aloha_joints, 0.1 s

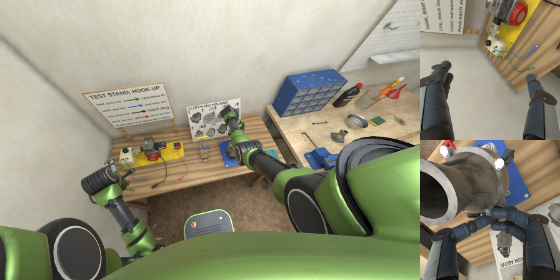R joints 2 35 44 -38 -102 -65, 603 -315 978, -9 -4 -100, 48 87 -8, 0, tips 0 -8 130, 12 9 131, -12 8 130. L joints 26 -15 135 0 -109 0, 424 385 1148, 69 33 -65, -58 -28 -76, 126, tips 0 75 145, 12 -74 147, -12 -74 147. Torso joints 842. Base. Head -12 58. Camera 101 -14 1833, 52 -11 -85, -21 -98 0
[0.449, -0.270, 2.350, 0.002, -1.908, -0.002, 1.00, 0.000, 0.075, 0.145, 0.012, -0.074, 0.147, -0.012, -0.074, 0.147, 0.040, 0.613, 0.762, -0.671, -1.779, -1.128, 0.00, 0.000, -0.008, 0.130, 0.012, 0.009, 0.131, -0.012, 0.008, 0.130, 0.842, 0.000, 0.000, 0.000, -0.208, 1.014]

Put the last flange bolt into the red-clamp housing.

[0.449, -0.270, 2.350, 0.002, -1.908, -0.002, 1.00, 0.000, 0.075, 0.145, 0.012, -0.074, 0.147, -0.012, -0.074, 0.147, 0.040, 0.613, 0.762, -0.671, -1.779, -1.129, 0.06, 0.000, -0.012, 0.130, 0.012, 0.014, 0.131, -0.012, 0.012, 0.130, 0.842, 0.000, 0.000, 0.000, -0.208, 1.014]
